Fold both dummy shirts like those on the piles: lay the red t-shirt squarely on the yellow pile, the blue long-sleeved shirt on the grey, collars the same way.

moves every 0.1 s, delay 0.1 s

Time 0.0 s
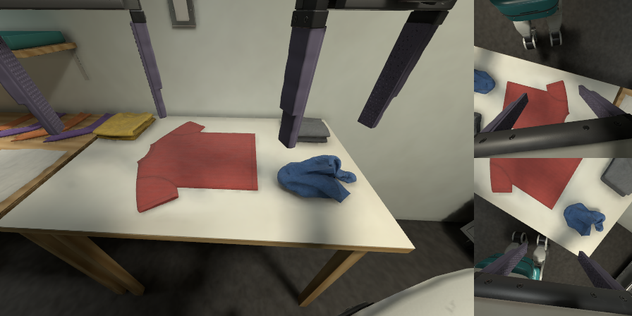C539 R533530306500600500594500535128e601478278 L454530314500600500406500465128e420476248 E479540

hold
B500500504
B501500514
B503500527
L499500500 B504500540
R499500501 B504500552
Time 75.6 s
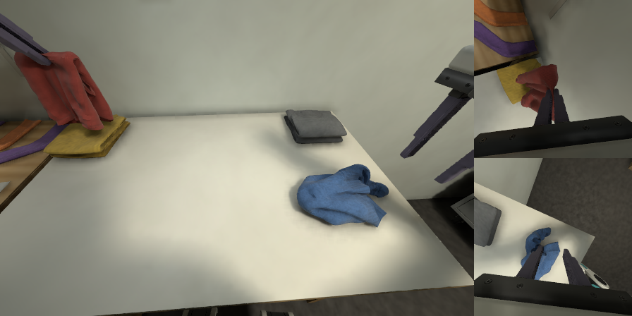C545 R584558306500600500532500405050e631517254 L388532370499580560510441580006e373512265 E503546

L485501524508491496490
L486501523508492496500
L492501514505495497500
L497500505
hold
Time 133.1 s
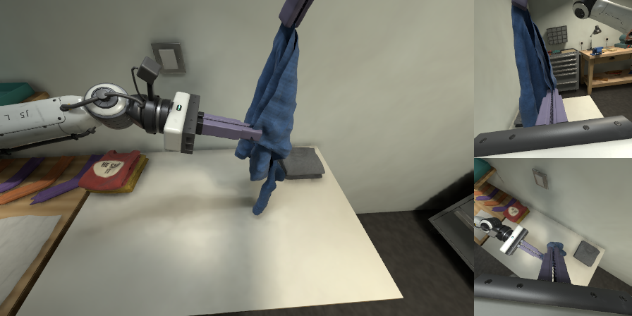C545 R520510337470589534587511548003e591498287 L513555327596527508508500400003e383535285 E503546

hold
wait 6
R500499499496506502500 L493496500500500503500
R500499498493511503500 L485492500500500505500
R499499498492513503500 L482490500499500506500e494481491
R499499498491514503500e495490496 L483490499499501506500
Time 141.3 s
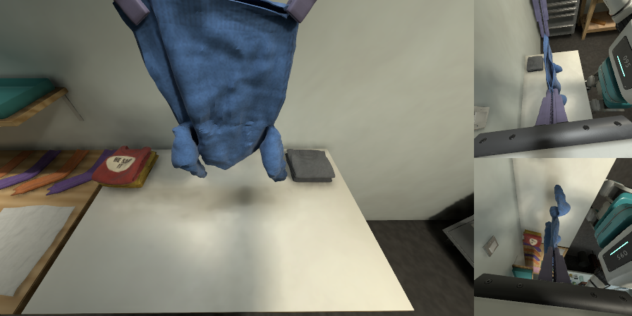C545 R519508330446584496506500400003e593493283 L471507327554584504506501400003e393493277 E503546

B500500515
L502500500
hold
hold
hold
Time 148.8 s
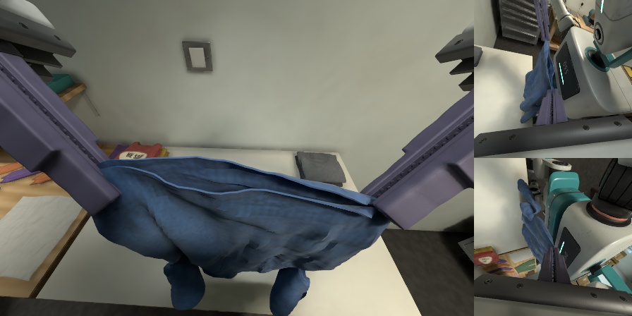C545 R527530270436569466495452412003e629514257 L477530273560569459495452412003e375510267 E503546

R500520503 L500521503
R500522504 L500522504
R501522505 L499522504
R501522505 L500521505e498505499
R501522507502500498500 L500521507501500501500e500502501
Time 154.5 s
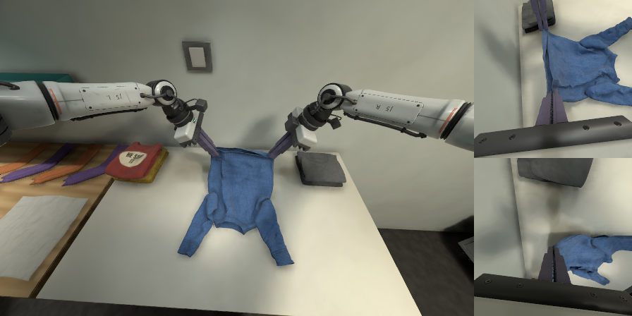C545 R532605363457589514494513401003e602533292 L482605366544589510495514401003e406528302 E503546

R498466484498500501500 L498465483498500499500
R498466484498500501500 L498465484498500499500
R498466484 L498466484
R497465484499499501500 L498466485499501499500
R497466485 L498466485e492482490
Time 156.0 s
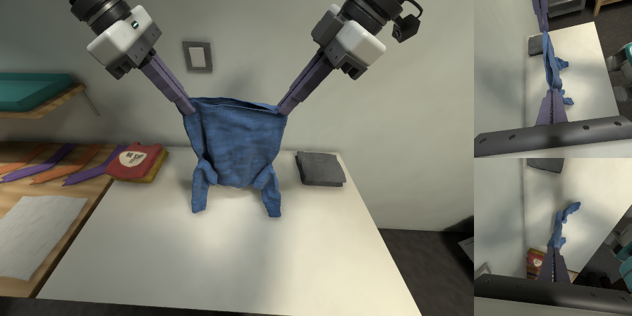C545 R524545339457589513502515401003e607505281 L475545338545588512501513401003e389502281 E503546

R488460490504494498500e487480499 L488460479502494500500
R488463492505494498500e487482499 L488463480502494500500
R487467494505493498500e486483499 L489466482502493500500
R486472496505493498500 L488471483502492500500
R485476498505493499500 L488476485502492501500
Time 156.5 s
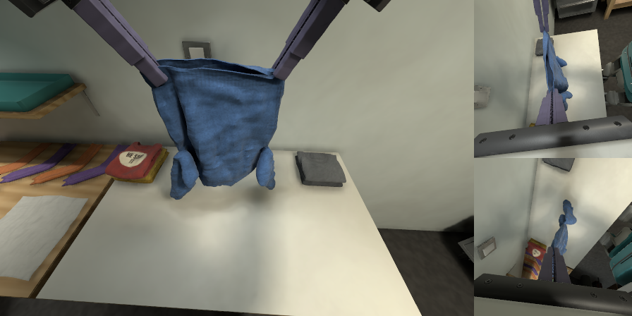C545 R517525335458589516514524404003e599495281 L468525327543588522515517403003e385496270 E503546

R486483501505493499500 L489483488502492501500
R487490504506493498500 L489490491502492500500
R486495506506493498500 L489496492501492500500
R484499508506492499500 L489499493501491501500
R483501509507491499500 L489501493501490501500
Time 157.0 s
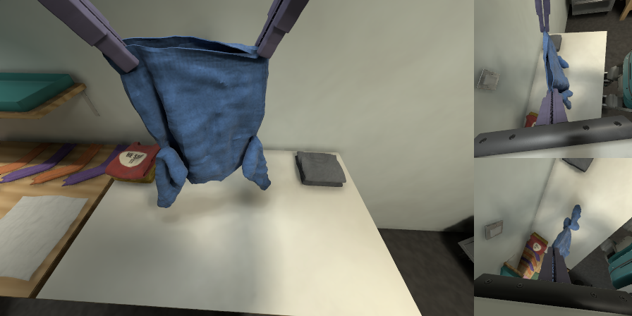C545 R509520337458589519528533410003e592493283 L462520322538587531529521407003e381495264 E503546

R482501511508490498500 L489501492501488501500
R479500511509489498500 L488500490501487501500
R477501511509488499500 L488501490500486502500
R476501512510488499500 L488501490500484502500e497500494
R475502513511488499500 L489501490500484502500e499499496
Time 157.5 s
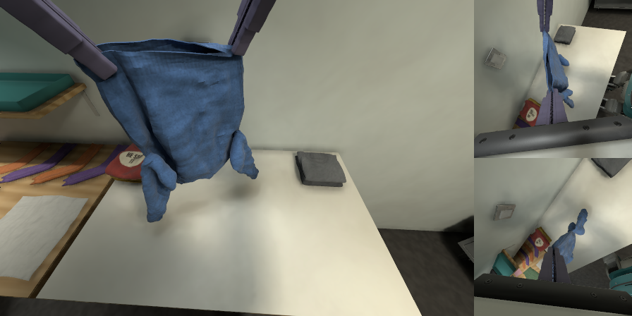C545 R498521343456587524548545424003e583493288 L456521317526587541552523418003e378496259 E503546

R473501513511487501500 L489501489500483502500e500498498
R471501513511487501500 L490501489500483502500e502497500
R471502512511487502500 L492502490500482502500
R470502511511487503500 L492502491500482502500
R469502510510488503500 L492502492499482502500
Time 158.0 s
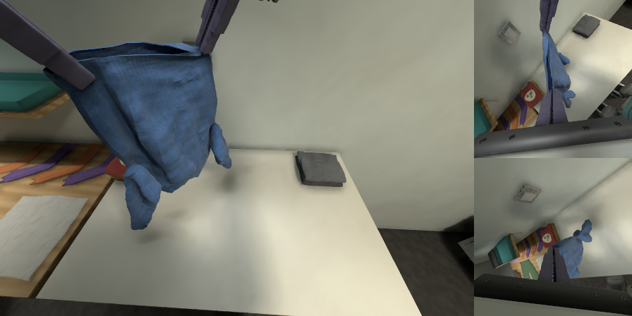C545 R482522350448580530562560449003e575497292 L451521311508588547575526439003e380493257 E503546

R468502510510488504500 L492502493499482502500
R469502509510488505500 L493502494499483502500
R470502508509489505500 L494502494499484502500
R470502506508489505500 L495502495499484502500
R470502505507490506500 L495502496499484501500
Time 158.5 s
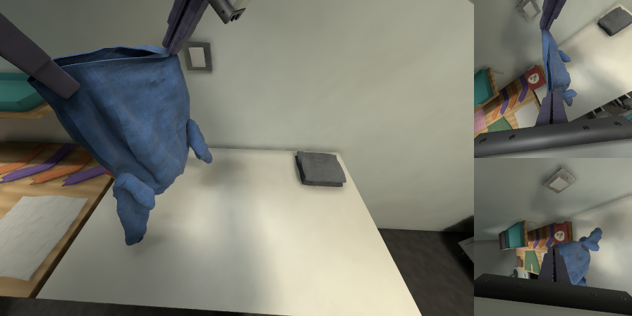C545 R465523354435570529566571475003e567503297 L447523308490589545589528465003e385486257 E503546

R472502505506491506500 L495503497499485501500
R474502504506492505500 L495503498499487501500e508490498
R476502503505493505500 L495502499500489501500
R479502502504494505500 L495501499500490501500
R481502502503495504500 L495502499499491501500
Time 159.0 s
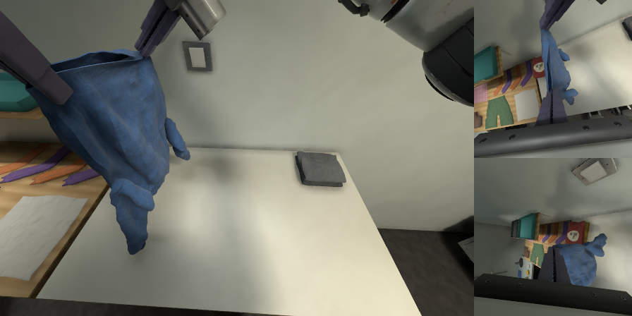C545 R451524356425561525561579492003e560510300 L444524307478589540595529487003e389482257 E503546

R484502502502496503500 L496502500499493500500
R487502501502497503500 L496502500500495500500
R491502500501498502500 L495502500500497500500
R494502500 L496502500
R496502500 L496502500
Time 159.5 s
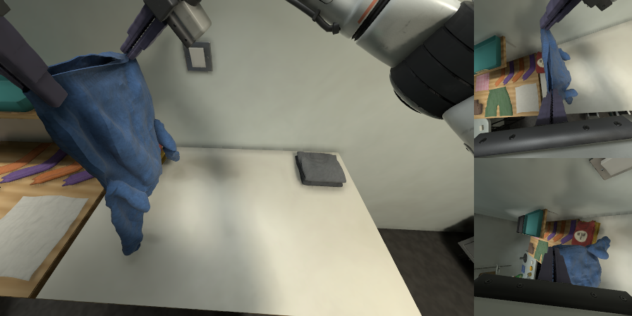C545 R444525357421557522558581497003e555513300 L442525307475589538595529495003e389482258 E503546

hold
hold
hold
hold
L500500500
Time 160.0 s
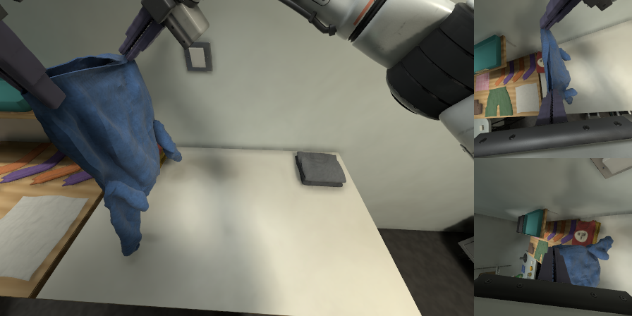C545 R444526357421557522558581497003e554513300 L441526307475589538595529494003e389482258 E503546

hold
hold
hold
hold
hold
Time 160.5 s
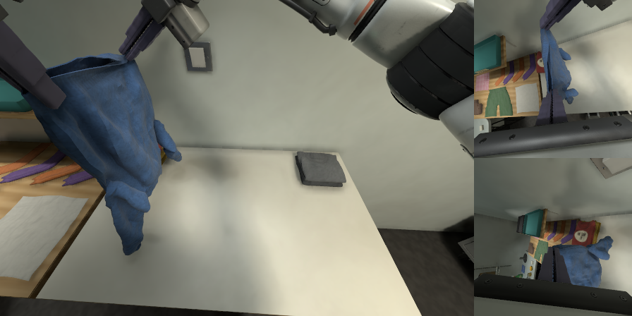C545 R444526356421557522558581497003e555513300 L441526307475589538595529494003e389482258 E503546

hold
hold
hold
hold
hold
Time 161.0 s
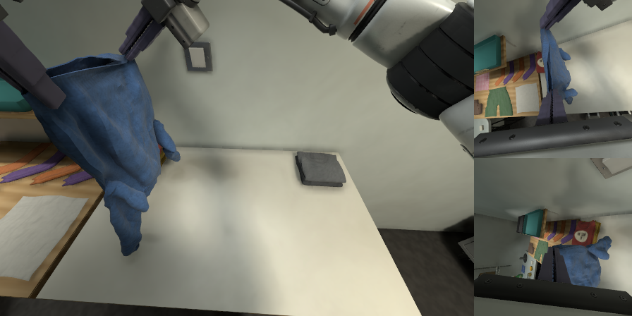C545 R444526357421557522558581497003e555513300 L441526307475589538595529494003e389482258 E503546

hold
hold
hold
hold
hold
hold
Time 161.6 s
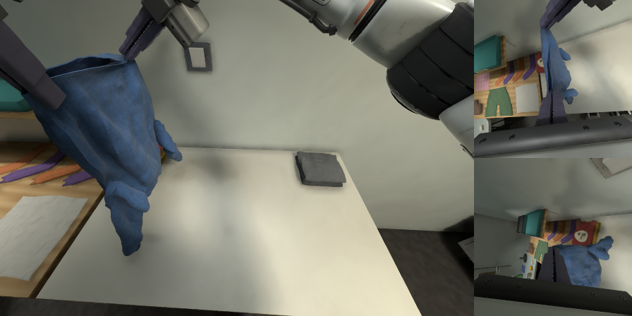C545 R444526357421557522558581497003e555513300 L441526307475589538595529494003e389482258 E503546

hold
hold
hold
hold
R500508501 L500508499
R500515501 L500516499
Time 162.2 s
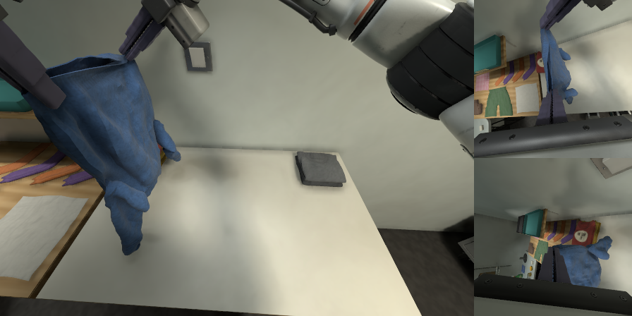C545 R444526357421557522558581497003e555514301 L441526307475589538595529494003e389483258 E503546

R500519501e507506502 L500519500
R501519500 L501518500
R502519500 L501519500
R501520500 L502520500
R501520500 L501520500
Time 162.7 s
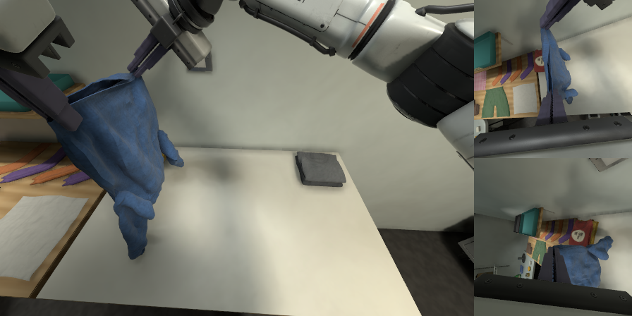C545 R444536357421557522558581497003e558518302 L441537307475589538595530495003e387485260 E503546

R502520500 L502520500e500501502
R505521500500500498500 L505520499
R508521499500499496500 L509520499
R514521500499499494500 L513522499500500499500
R519523500498499492500 L518522499500500498500
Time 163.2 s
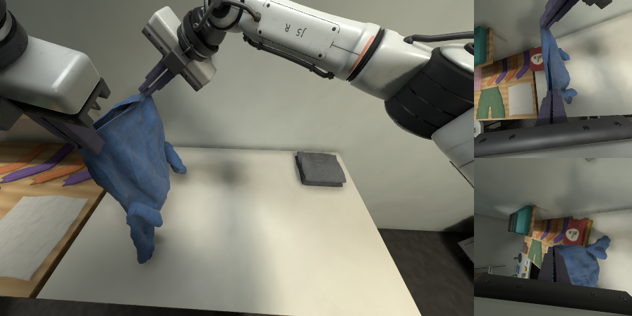C545 R447548356423560522561579497003e562522303 L444548307475589538595529495003e389485264 E503546

R522523499498498491500 L522522498500500497500
R524523498498498490500 L525522498
R526523498498499490500 L526523499500500498500
R526523499498499490500 L526523499499500497500e524493516
R526524499498499490500 L526524499
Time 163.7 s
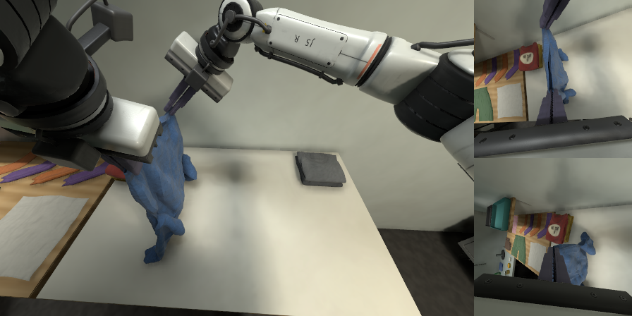C545 R460561356434573517574567496003e566523303 L457561306478590537596526495003e401481273 E503546

R526524499498499491500 L526524498500500498500
R527525498499499491500 L528524498499500498500
R530525499499499491500 L530525498499500498500
R530525499498499492500 L531525498499500498500
R531525499498500492500 L531525498499500498500
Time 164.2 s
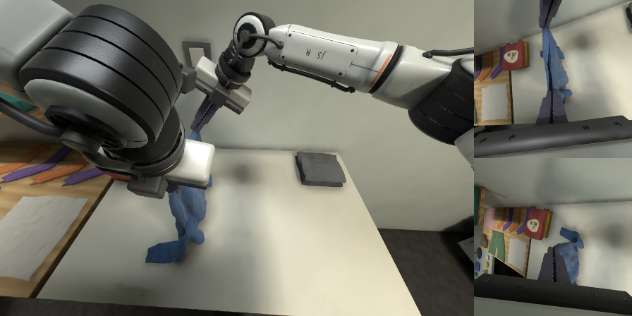C545 R475574355447584514584554496003e572525302 L472574305480591536597523495003e420481284 E503546

R531526498498500491500 L531525499498500498500
R531525498498499492500 L531525498498499498500e537508515
R530525498499499493500 L530525498498499498500e536509512
R530524498499499493500 L529524499499500498500
R528524499498500494500 L528523499499500498500
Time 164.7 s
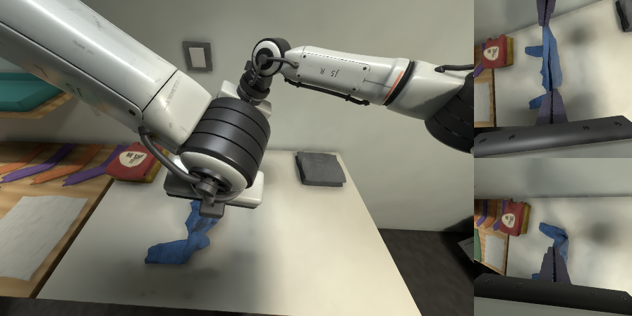C545 R492588354460591511591541495003e580528301 L489588304482593533598521495003e440486293 E503546

R526524499498500494500e509504498 L527523498498500497500
R527524499499499494500e509503498 L527524498498500497500
R526523499499499495500e509504498 L526524498498500497500
R526524499498500495500 L526523498499500497500
R526523499498500495500 L525522499499500497500
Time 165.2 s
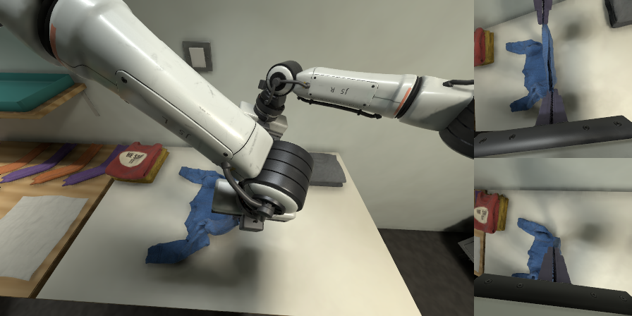C545 R507601353469595508595531495003e585531300 L504601304485594530598517495003e455495297 E503546

R525522499499500496500 L525522499498500497500
R524522498499500497500 L524522499498500496500
R523521499499500497500 L523521499499500496500
R522520499499499498500 L522520499500500497500e515521505
R522520499 L522519498500500497500e512527507
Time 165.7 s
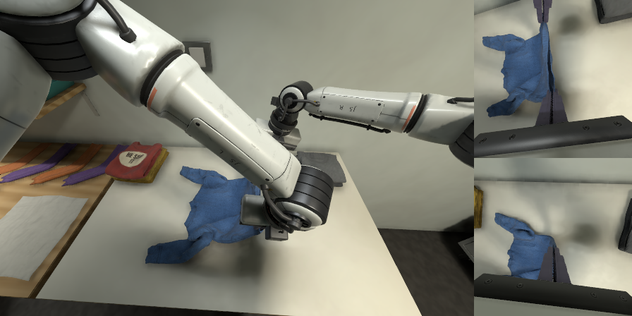C545 R520613352475597505597525495003e591535298 L517613303490596527599511495003e465506300 E503546

R521520499498500500500 L521519498500500496500e508530508
R520519499 L520518499e506529507
R519517499499500500500 L520518499500500497500e506531506
R519517499499500500500 L519518499500500497500e505532505
R518517500499500500500 L519517499500500496500e505529503
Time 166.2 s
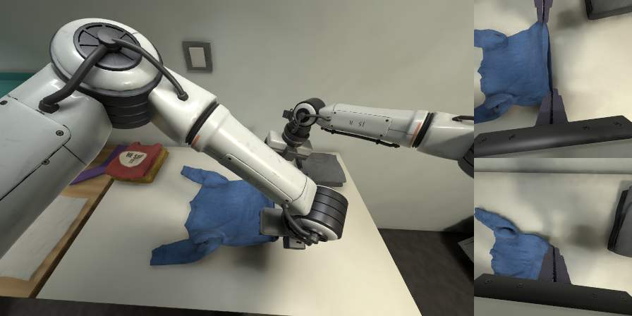C545 R531623352475597502597525494003e596541295 L528624302495596526600506495003e470523303 E503546

R518517499499500500500 L518516499e503528502
R517516499499499500500 L517516499500500497500e503529501
R516515499498499500500e502504499 L516515499500500497500e502528500
R515514500e503507497 L515513499501500497500e503525499
R509508500 L509508500501500498500e501516499
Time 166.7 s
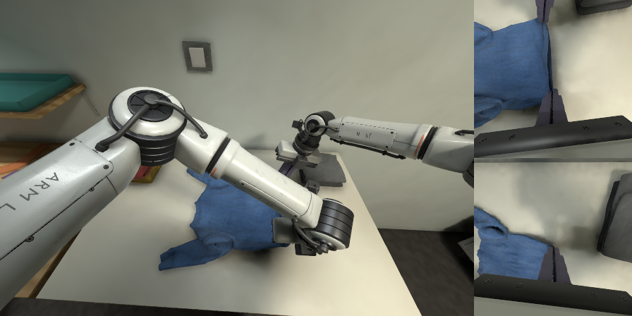C545 R541632351475597499597525495003e599544293 L538632302500596526600501495003e472538303 E503546

L503503500
hold
hold
hold
hold
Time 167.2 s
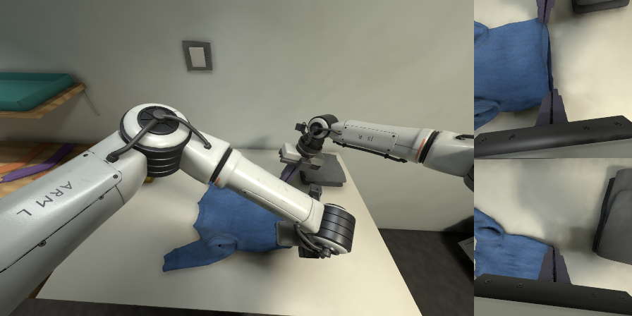C545 R542633351475597500597525495003e599545293 L539634302501596527600500495003e472540303 E503546

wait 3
R501504500 L502503500
R502507500 L503507500e500510499
R503507500 L503507499e499514499
R502505500500500500507 L502505500500500499510e497512500
L501502500500501499507e496506501
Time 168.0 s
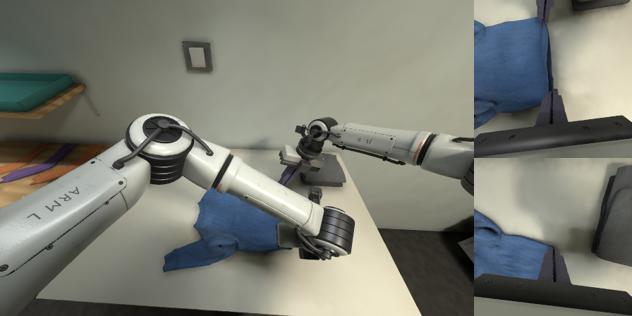C545 R543636351475597499597525495003e599547293 L540636302501596527600500495003e472544303 E503546

R501500500500500500517 L501500500500500498517
L501500500500500497500
R501499500500500500510 L501500500499500498527
R501498500 L501500500500500498500
R502498500 L502499500500500497500
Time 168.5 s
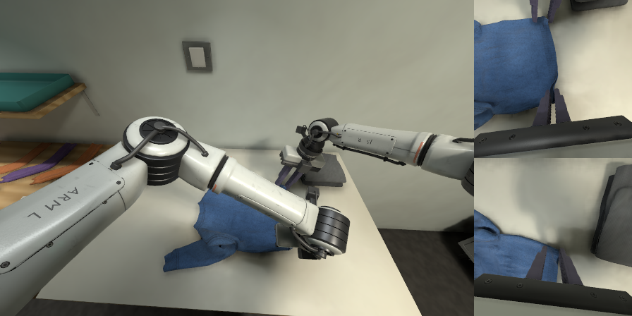C545 R544636351475597499597525495030e600546292 L541636302505596526600496495009e470545304 E503546

R505499500 L504499499500500496500
R508499500 L508499499500500494500
R511499500 L511499499499500494500
R513499500 L513499499499500494500
R512499500 L512499498500500493500
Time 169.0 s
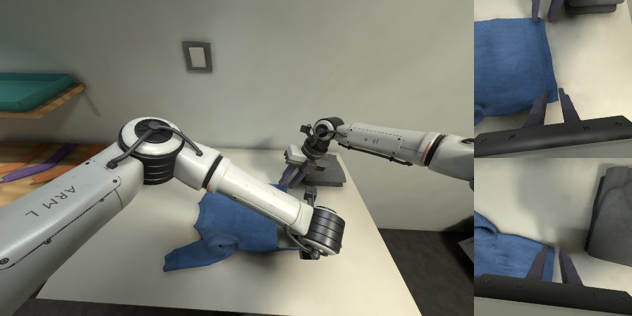C545 R548635351475597500597525495030e602546291 L545636301515596526599486495030e468546304 E503546

R510498500 L509498498500500493500
R506492500 L504492499500500495503
R503485500500500500504 L501485499500500497504
R502478500 L499477499500500498500
R502473500500500500506 L498473498499500498506
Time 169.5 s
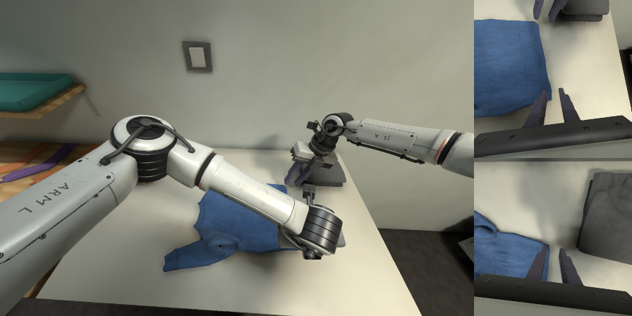C545 R552629351475597500597525495034e605543289 L548629300523594526597478495030e464544306 E503546

R502473499 L497473499500500498500
R501477499499501499500 L496476499500500499500
R500483499499506498500 L495482498498500500500
R500488499499510497500 L493486499497501501500
R500490498498512497500 L490488498496501502500
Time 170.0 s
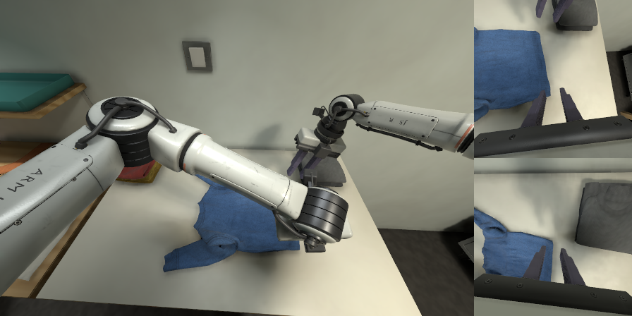C545 R552618351478597501597522487036e607537288 L545618299524594523597476495036e459538308 E503546

R500491498498513497500 L486489498496501503500e490489503
R499491498499513497500 L482489499496501503500
R500491497499513496500e499488500 L478489499496500503500
R499491496498513496500e498489501 L474491498496500503500
R499492495498513497500e498490501 L471491498496501502500
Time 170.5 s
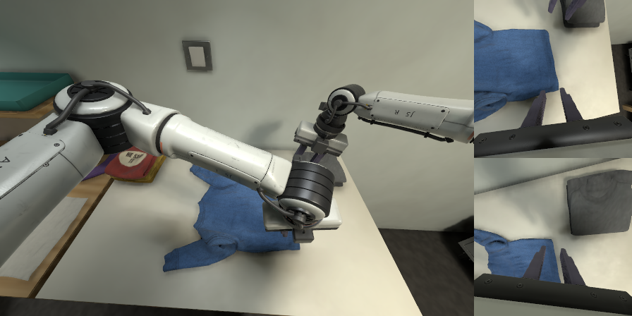C545 R552612349485599503591515462036e607532289 L534611299520597516598481495036e450533310 E503546

R499493495498513497500e498491501 L469491499496501502500
R499494495498513497500 L465492499496501503500
R498494495498513497500 L462493499496501503500
R498495494498513496500 L459494498496500503500
R497494494499513496500 L456494499496500503500
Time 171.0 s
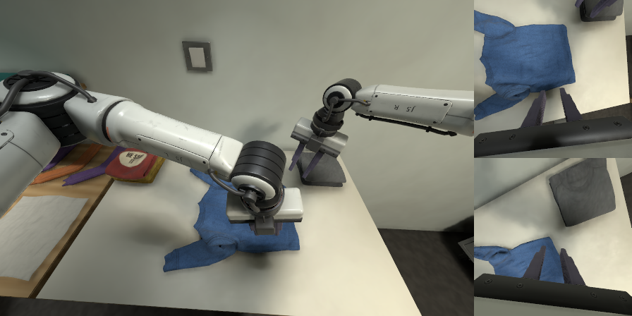C545 R551609346491600502580508440036e605528289 L515607298516598509599484495036e432531310 E503546

R497496493499513497500 L453495499496501503500
R498497492498513497500 L451496499496501503500
R498497492498512497500 L449497499496501503500e451494483
R497498493498512497500 L446498499496501503500
R496499493498512497500 L448499498496500503500
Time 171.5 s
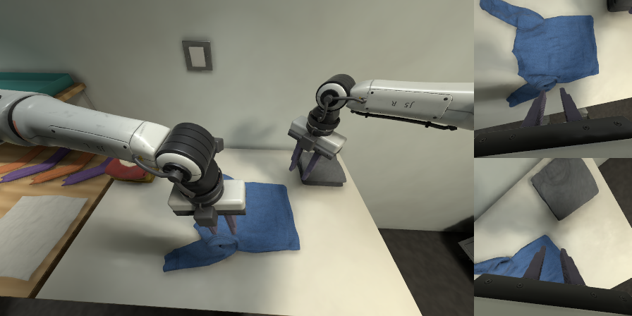C545 R550607342498600501563502423036e604525290 L487604297512599501599488494036e405528301 E503546

R497499495499508498500 L468499499
L490500499
hold
hold
hold
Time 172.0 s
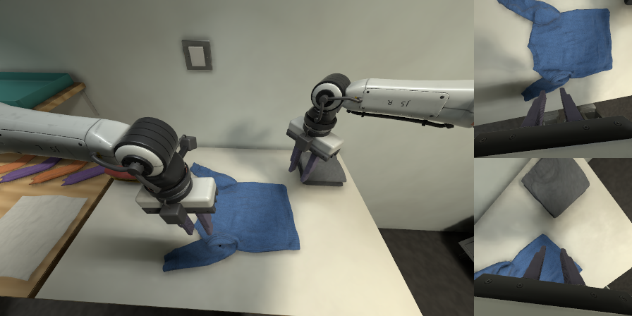C545 R549607341500600500558500418036e603525290 L479604297510599499599490495036e397528297 E503546

hold
R498508482499505502500 L487511496500498501500
R495516464499510504497e518502488 L474521491500496502500
R494518457499512505500 L470524488500495502500
R494516460498513506500 L471523489500494502500
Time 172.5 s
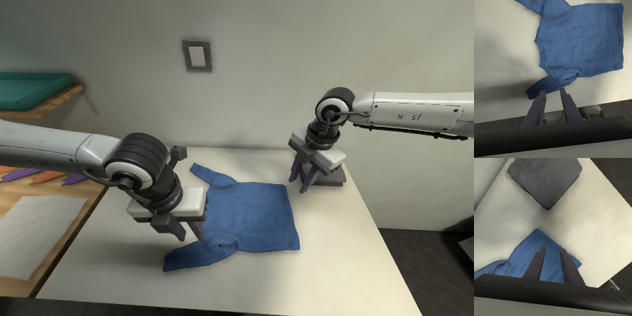C545 R547613329495600500547502412036e609526286 L470612294508600500600492500036e391532293 E503546

R495517463497513506500 L474522490499494503500
R495517465497512506496 L476521492500494503500
R496516468498512506500 L478520492500495503500
R496516470498512506500 L480518493500495502500
R496516474498512505500 L484517494500495502500
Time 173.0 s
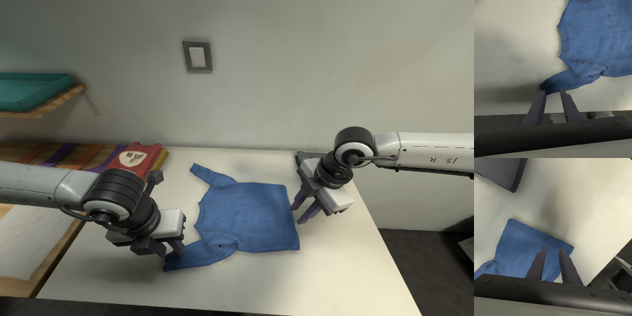C545 R545622311483599499525503403031e619532277 L457623289504600500599496510036e382538284 E503546

R496515477498512505497 L487517495500494503500
R497514481498512506500e511506487 L491516497500494503500
R498514484498513506500 L494514499500495502500
R498513488498513506500 L498513499
R498513492498511505500 L500513499e504502504
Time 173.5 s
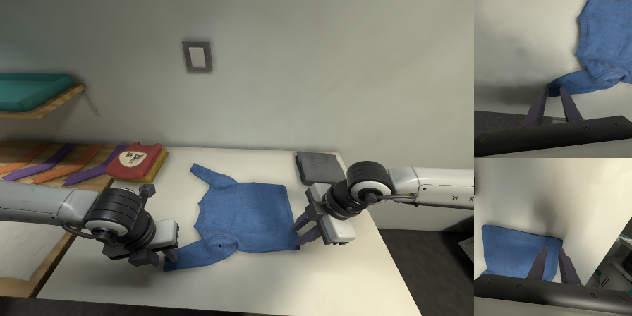C545 R543630301473596501500501400028e624537270 L453632288500600500598500519036e381543283 E503546

R498513496499506503500 L500512500e504501504
R498513497500502501500 L500511501e502504502
R498512498 L500510500e503507501
R499511499 L500509500
R499511499 L500508500
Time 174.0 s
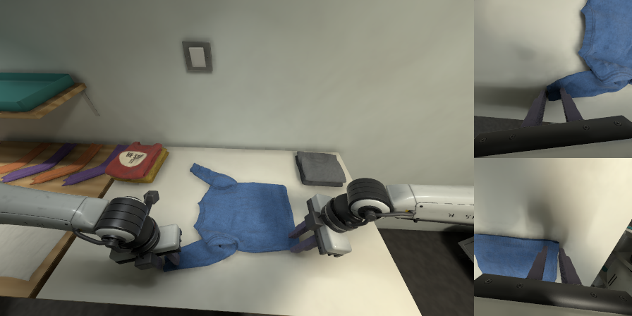C545 R542636299470596502495500400028e624540270 L453638288500600500598500519036e382544284 E503546

R499510499 L500507500
R500506500
R500502500500500500497
R500502500500500500496
R500501500500500500509
hold
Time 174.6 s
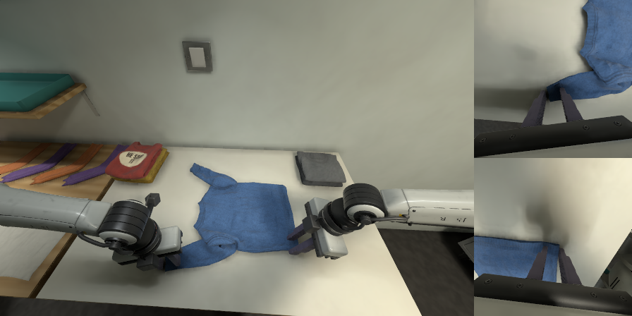C545 R542639299471596502495501400028e624542271 L453640288500600500598500519036e382545284 E503546

hold
hold
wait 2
R501502500500500500497 L501501500500500500495
R501502501500500500493 L502501500500500500491
hold
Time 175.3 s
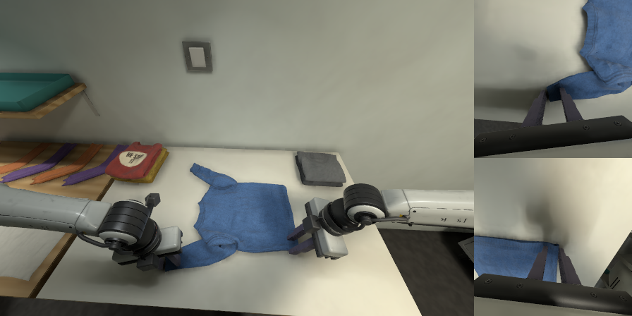C545 R542639299470595503495501400020e624542271 L453639288501600500598499519028e383546284 E503546

R500501501499500500497 L502501501499500501494
hold
R501502501499500500497 L502501501500500500494
L502501501
R501502501500500500497 L502501501500499500497
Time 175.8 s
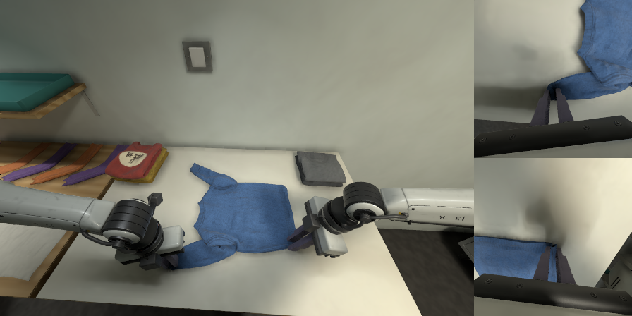C545 R542639300470595502495500400014e624542271 L454639288500600500598500519016e384546285 E503546

R501502502 L502501501
R501502501500500499495 L502501501500500500494
R500502503500500499495 L504501501500500500494
R500501504 L505501501
R501501504
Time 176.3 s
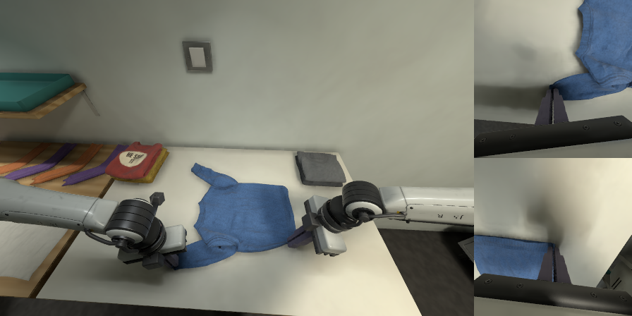C545 R542639301471596502495501400004e623542272 L456639288500600500598500519005e385546287 E503546

hold
L500501500
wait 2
L501493498497498501500
L502484495495497501500
L504480494495496501495
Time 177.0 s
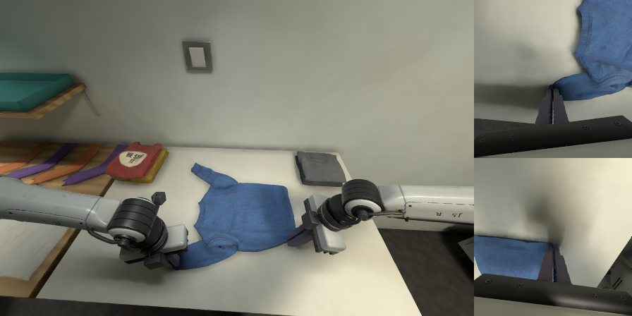C545 R542639301471596502495500400004e623542272 L457637288500600497598501521004e386545287 E503546

L506480493495495500500
L508479492495496500500
L509479491494496501500
L513478490493495500500e507488509
L518476490493494498500
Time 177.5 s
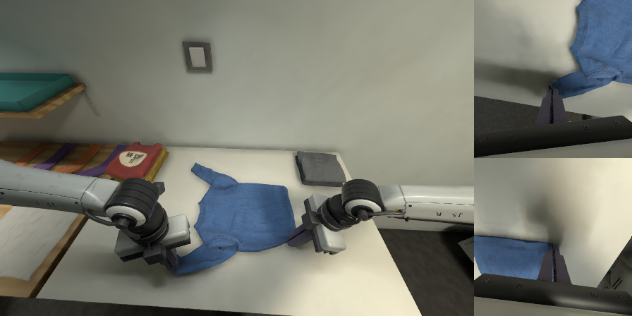C545 R542639301471596502495500400004e623542272 L461626283500599487596504529003e388540290 E503546

L523475488493494497500
L528476487492494497500
L531478488492494497500
L532481490492494497500
L532485493494494496500
